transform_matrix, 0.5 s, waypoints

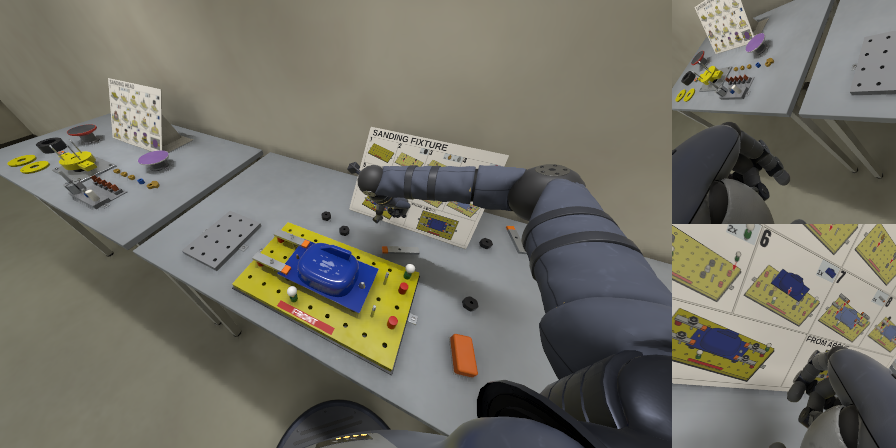R 602 -303 82, 2 1 -100, 33 -94 0, 23, tips 16 20 106, 17 73 108, 6 43 74, -10 40 66, -21 40 59. L 361 469 302, 0 0 -100, -100 -9 0, 20, tips 15 -23 124, 15 -71 125, 6 -43 74, -10 -40 66, -21 -39 60. Base. Head -14 46. Camera 128 -19 600, 67 -16 -72, -24 -97 0
right matrix: 0.942 0.334 0.019 0.602 0.334 -0.942 0.011 -0.303 0.022 -0.004 -1.000 0.082; gripper: 0.023; thumb: 0.016 0.020 0.106; index: 0.017 0.073 0.108; middle: 0.006 0.043 0.074; ring: -0.010 0.040 0.066; little: -0.021 0.040 0.059
left matrix: 0.089 -0.996 -0.004 0.361 -0.996 -0.089 -0.003 0.469 0.002 0.004 -1.000 0.302; gripper: 0.020; thumb: 0.015 -0.023 0.124; index: 0.015 -0.071 0.125; middle: 0.006 -0.043 0.074; ring: -0.010 -0.040 0.066; little: -0.021 -0.039 0.060
base: 0.000 0.000 0.000
head: -0.239 0.804

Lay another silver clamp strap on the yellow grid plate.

right matrix: 0.982 0.187 0.012 0.496 0.187 -0.982 0.008 -0.462 0.013 -0.006 -1.000 0.082; gripper: 0.022; index: 0.016 0.073 0.107; little: -0.021 0.040 0.060
left matrix: 0.089 -0.996 -0.004 0.361 -0.996 -0.089 -0.002 0.469 0.002 0.004 -1.000 0.303; gripper: 0.019; middle: 0.006 -0.044 0.074
head: -0.237 0.805
